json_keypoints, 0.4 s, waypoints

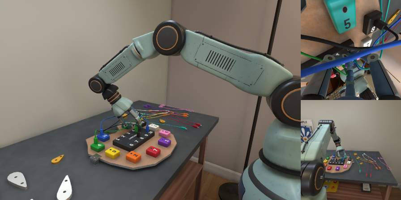R 477 -11 819, -51 -38 -77, -52 -57 63, 1, tips 0 -4 142, 11 3 144, -9 2 143. Base. Camera 34 569 1143, 53 -80 -27, -83 -56 3
{"arm": {"points": [538.6, 34.7, 910.8, 482.6, -5.5, 812.0, 471.6, -17.4, 825.4], "thumb": [0.0, -4.4, 142.3], "index": [11.1, 2.9, 144.1], "middle": [-9.4, 2.2, 143.5]}, "base": [0.0, 0.0, 0.000]}

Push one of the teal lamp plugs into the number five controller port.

{"arm": {"points": [538.4, 34.3, 901.0, 488.8, 1.5, 794.3, 465.0, -24.5, 823.1], "thumb": [0.0, 14.5, 128.4], "index": [-20.8, -12.1, 118.1], "middle": [20.6, -11.7, 118.5]}}
